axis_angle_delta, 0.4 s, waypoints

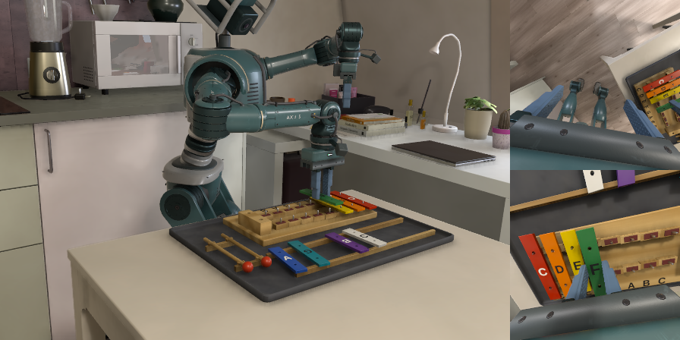R 358 -364 922, 1 0 -100, -71 -71 0, 26. L 416 2 1113, 0 0 -100, 0 -100 0, 110. Base. Camera 369 -1697 1334, -13 96 -26, 99 14 2

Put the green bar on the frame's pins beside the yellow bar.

right position: -0.2 0.1 -1.1; rotation: 0.05 0.02 -1.00 1.6; gripper: 1.8
left position: 0.0 0.0 0.0
base: 0.0 0.0 0.0
